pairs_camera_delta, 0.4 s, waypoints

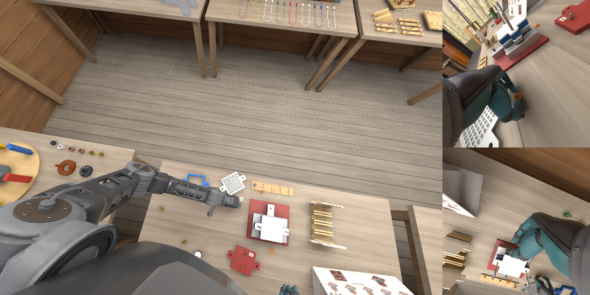R 287 572 633, 36 -58 73, -22 71 67, 15, tips 15 31 125, 21 62 125, 4 61 125, -12 62 122. L 57 332 936, 0 33 94, -99 -15 6, 11, tips 18 -28 107, 18 -64 107, 6 -44 65, -10 -42 57. Base. Camera 994, 0 -33 -94

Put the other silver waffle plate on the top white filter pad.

R: position x=+0 y=+0 z=+0 grip=-1 thumb thumb_x=+0 thumb_y=+0 thumb_z=+0 index index_x=+0 index_y=+0 index_z=+0 middle middle_x=+0 middle_y=+0 middle_z=+0 ring ring_x=-1 ring_y=+0 ring_z=+0 | L: position x=+0 y=-36 z=-104 grip=+8 thumb thumb_x=-1 thumb_y=+5 thumb_z=+0 index index_x=-1 index_y=-6 index_z=+0 middle middle_x=+0 middle_y=+1 middle_z=+9 ring ring_x=+0 ring_y=+2 ring_z=+9 | base forward=+0 left=+0 turn_left=+0.0
